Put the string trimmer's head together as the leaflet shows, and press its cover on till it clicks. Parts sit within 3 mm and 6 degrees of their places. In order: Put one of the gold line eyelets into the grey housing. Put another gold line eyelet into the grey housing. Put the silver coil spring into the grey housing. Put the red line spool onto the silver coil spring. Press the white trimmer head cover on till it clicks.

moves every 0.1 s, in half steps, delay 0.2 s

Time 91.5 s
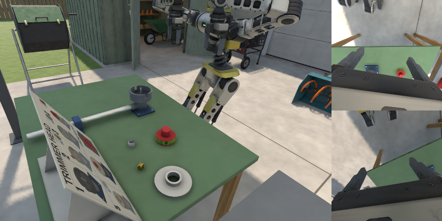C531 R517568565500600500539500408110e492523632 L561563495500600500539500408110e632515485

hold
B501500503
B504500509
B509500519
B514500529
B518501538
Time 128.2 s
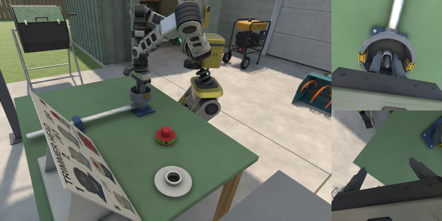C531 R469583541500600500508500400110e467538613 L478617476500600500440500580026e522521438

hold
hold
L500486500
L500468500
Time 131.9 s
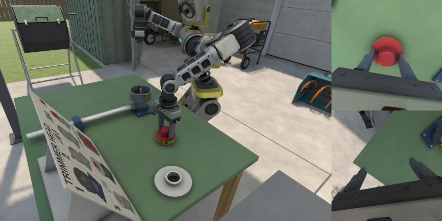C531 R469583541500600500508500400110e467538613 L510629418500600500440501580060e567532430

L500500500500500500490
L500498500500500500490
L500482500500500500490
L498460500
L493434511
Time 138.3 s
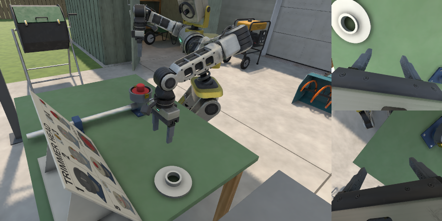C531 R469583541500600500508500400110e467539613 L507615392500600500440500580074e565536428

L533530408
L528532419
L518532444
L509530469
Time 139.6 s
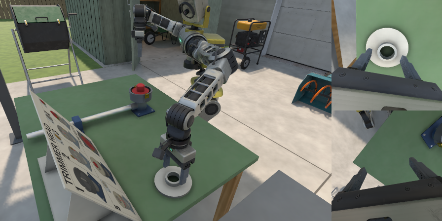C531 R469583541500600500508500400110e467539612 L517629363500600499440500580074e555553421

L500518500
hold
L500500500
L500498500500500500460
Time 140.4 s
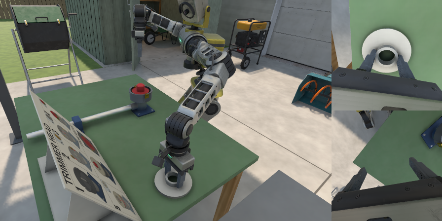C531 R469583541500600500508500400110e467539612 L517635363500600500440500580053e553556421

L498482504500500500490
L495462511
L488452537
L476452565
L470458583
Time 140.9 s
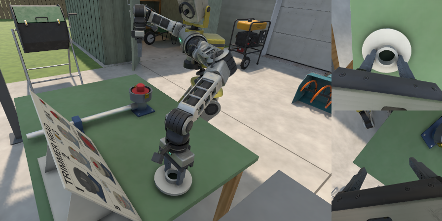C531 R469583541500600500508500400110e467539612 L516631365500600500440500580053e555553421

L469464592e530450519
L468466596e526458519
L466466596e520464518
L466466596
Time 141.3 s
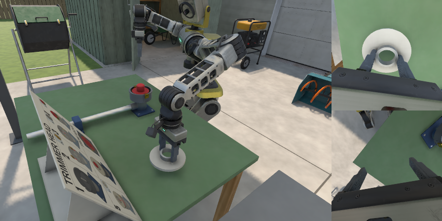C531 R469583541500600500508500400110e467538612 L511621381500600500440500580053e561541425

L466466596
L466468596
L466468596
L465466594
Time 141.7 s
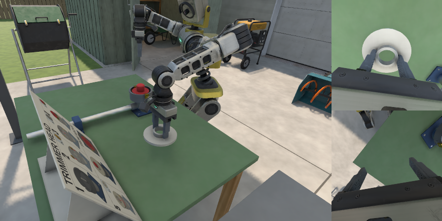C531 R469583541500600500508500400110e467539612 L503614402500600500440500580053e565533429

L467466594
L468466596
L466466596
L465468594
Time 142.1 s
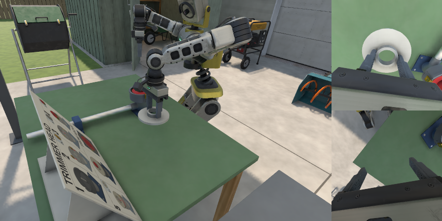C531 R469583541500600500508500400110e467539612 L496607423500600500440500580053e564529431

L465468594
L467468594
L467468594
L466470596
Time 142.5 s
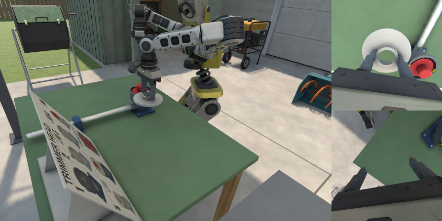C531 R469583541500600500508500400110e467538612 L488599444500600500440500580053e557528430

L466474596
L467486588
L472502575
L481518548
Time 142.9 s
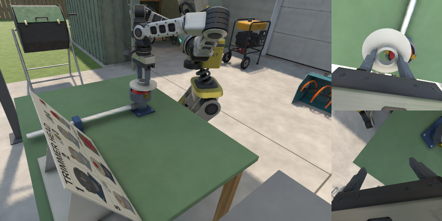C531 R469583541500600500508500400110e467538612 L480593467500600499440501580053e540519435

L490528523
L497520506
hold
hold
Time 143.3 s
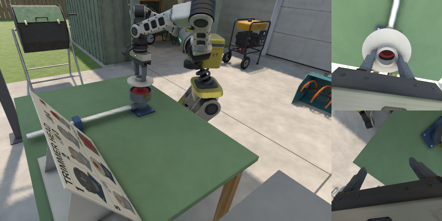C531 R469583541500600500508500400110e467539612 L477596476500600500440500580053e533516439

hold
L500512500
L502524502498500500500
L502534502
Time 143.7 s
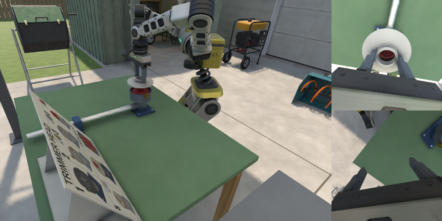C531 R469583541500600500508500400110e467539612 L477597476500600501440499580053e533516439

L500538500
L500534500
L500528500
L500522500
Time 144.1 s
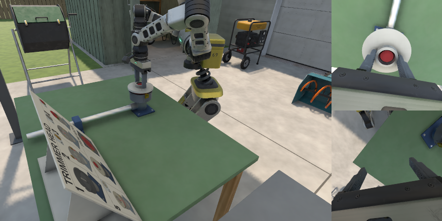C531 R469583541500600500508500400110e467539613 L477605476500600500440500580053e530516439

L500520500
L500524500
L500530500
L500528500
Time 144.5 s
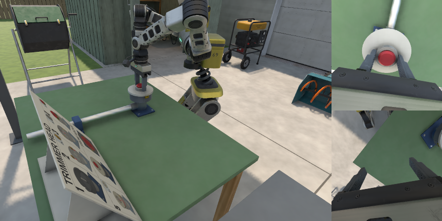C531 R470583541500600500508500400110e467538612 L477608476499600499440500580053e527517439

L500524500
L500514500
L500506500
L500502500
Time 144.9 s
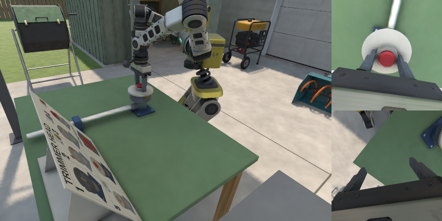C531 R470583541500600500508500400110e467539612 L477608476499600499440500580053e527517439

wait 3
L500498500
L500496500
L500494500
hold
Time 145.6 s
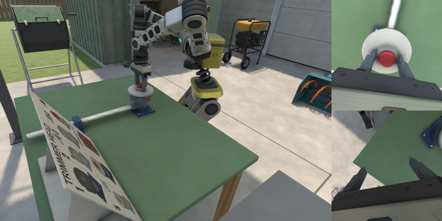C531 R469583541500600500508500400110e467539613 L477608476499600499440500580053e527517439

hold
L500494500500500498515
hold
L500498500
hold
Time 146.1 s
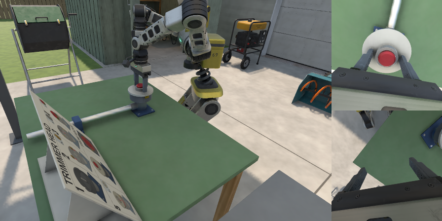C531 R469583541500600500508500400110e467538612 L477608476500600499440501580068e527517439

L500494500
L500478500
L502456500
L502436498
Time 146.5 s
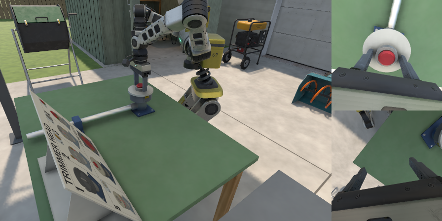C531 R469583541500600500508500400110e467539612 L477605476501600499440501580068e528516439

L507424491500500500522
L514418480
L519422472
L523432466
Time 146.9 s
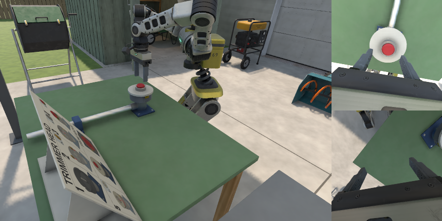C531 R469583541500600500508500400110e467539613 L479589474500600499440500580090e538515439

L523448468
L517466474
L509482485
L503492494
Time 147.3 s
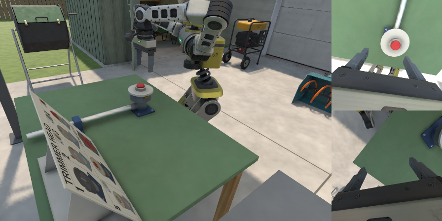C531 R469583541500600500508500400110e467539613 L483578468500600500440500580090e547517436

hold
hold
hold
hold
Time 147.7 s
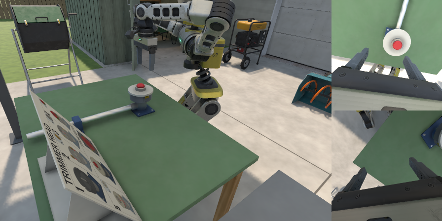C531 R469583541500600500508500400110e467539613 L484576467500600500440501580090e549517436

hold
hold
hold
hold
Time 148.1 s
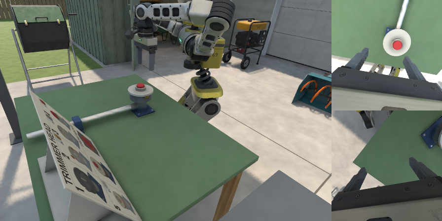C531 R469583541500600500508500400110e467539613 L484576467500600499440501580090e549517436

hold
hold
hold
hold
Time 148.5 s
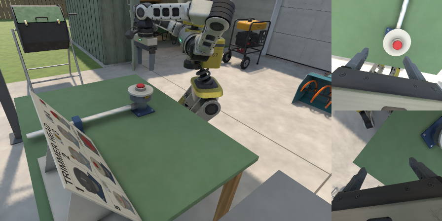C531 R469583541500600500508500400110e467539612 L484576467500600499440501580090e549517436

done
